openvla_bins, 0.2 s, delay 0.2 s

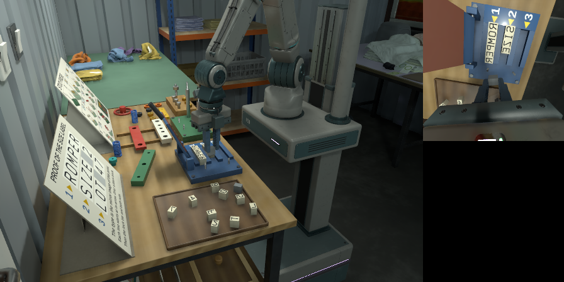R 1 17 995, 1 89 45, 83 -26 49, 21. Base. Camera 569, -1 -89 -46

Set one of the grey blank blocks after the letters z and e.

129 134 137 127 135 131 0 128 128 128
